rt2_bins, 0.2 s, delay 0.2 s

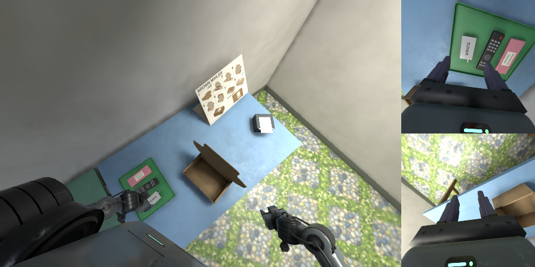R 292 -290 1009, 18 0 -98, -69 71 -13, 44. L 39 258 942, 0 0 -100, 34 94 0, 78. Base. Camera 209 28 1811, 32 18 -93, 49 -87 0

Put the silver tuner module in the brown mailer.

0 128 128 128 128 128 128 135 127 127 101 128 128 130 51 128 128 128
